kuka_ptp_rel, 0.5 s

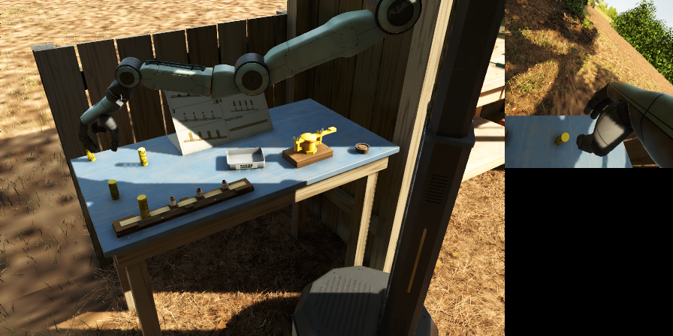R joints -23 60 39 -4 -62 7, 849 335 1040, 0 0 -100, 96 30 0, 45, tips 19 24 148, 30 88 150, 8 88 150, -14 49 79. Torso joints 710. Base. Camera -4 1171 1641, 33 -78 -53, -93 -38 -2

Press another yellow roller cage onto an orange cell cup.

PTP_REL {A1 -0.01, A2 -0.05, A3 0.00, A4 0.00, A5 0.04, A6 0.01}
GRIP(45.2)
SET_torso({t1 -43.3})
